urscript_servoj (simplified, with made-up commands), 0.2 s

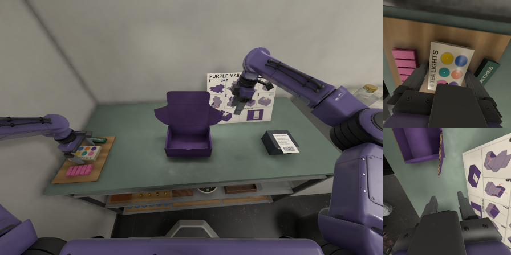R joints 108 36 81 73 -36 -115 -16, 595 -208 1065, 0 7 -100, 100 0 0, 51. L joints 140 45 -12 84 -19 -55 88, 466 547 874, 0 0 -100, 100 0 0, 94. Torso joints 743. Base. Head 0 49. Camera 128 0 1456, 66 0 -75, 0 -100 0
right: servoj([1.8850, 0.6367, 1.4156, 1.2728, -0.6213, -2.0006, -0.2742])
right: rq_move(118)
left: servoj([2.4429, 0.7896, -0.2018, 1.4731, -0.3305, -0.9551, 1.5356])
left: rq_move(0)
set_torso([0.743])
set_base([0.000, 0.000, 0.0000])
set_head([0.0007, 0.8497])

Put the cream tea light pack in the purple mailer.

left: servoj([2.4405, 0.7898, -0.2001, 1.4710, -0.3298, -0.9561, 1.5355])
left: rq_move(49)
set_base([0.000, 0.000, 0.0003])
